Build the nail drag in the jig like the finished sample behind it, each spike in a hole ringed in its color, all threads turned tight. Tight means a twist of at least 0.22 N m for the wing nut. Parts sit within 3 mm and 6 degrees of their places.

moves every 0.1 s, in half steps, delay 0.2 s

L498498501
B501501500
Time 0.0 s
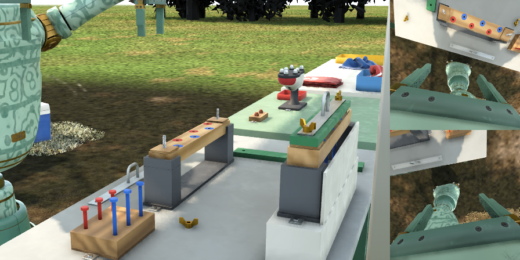C514 R395524546500600500463500407110e350497496 L469526624500600500464500407110e442489688

R498498501 B503503498
B505506496
B508510495
B511513493
B513516491
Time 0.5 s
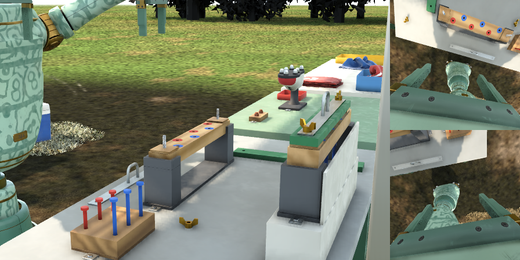C514 R396524546501600500462500407110e350497497 L471526624500600500464500407110e444489688

B516518490
L500500500 B518521489
B520524487
B522526486
B524527485
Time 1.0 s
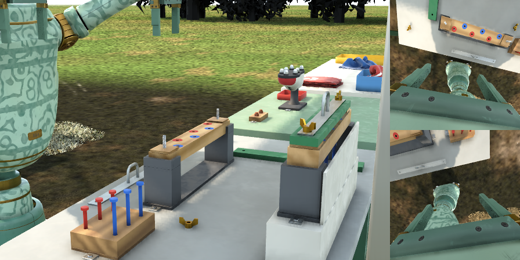C514 R404524550501600500459500409110e356497502 L481526625500600500461500408110e456489690

B525529484
B526530483
B527531483
B527532483
B527532483
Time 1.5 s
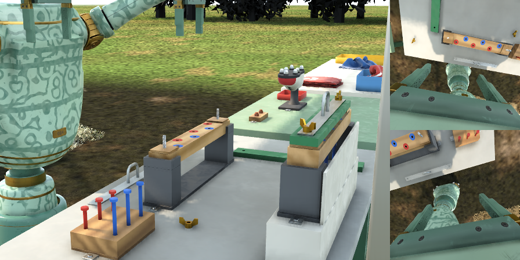C514 R417524555500600500454500411110e366497510 L499526625500600500455500411110e476489692

B527532483
B527531483
B527531483
B526530484
B525529484
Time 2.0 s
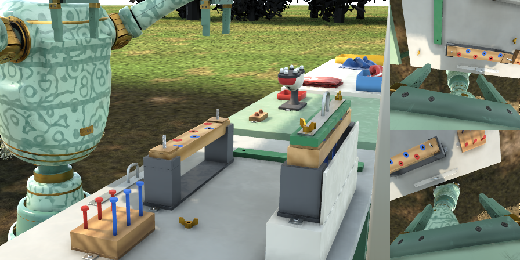C514 R431524560500600500449500414110e378497518 L516526625500600500450500413110e499489693

B523526485
B521524486
R497500499 B519523488
B517521489
B515518491
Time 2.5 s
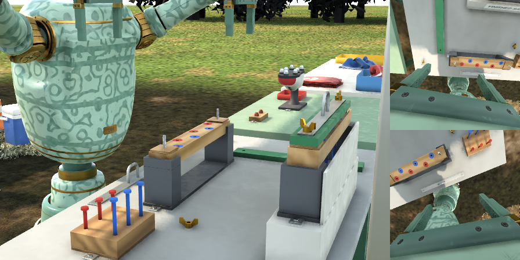C514 R445524563500600500444500417110e389497524 L534526623500600500445500416110e520489692

B513514492
B510511494
B507508495
B504505497
hold
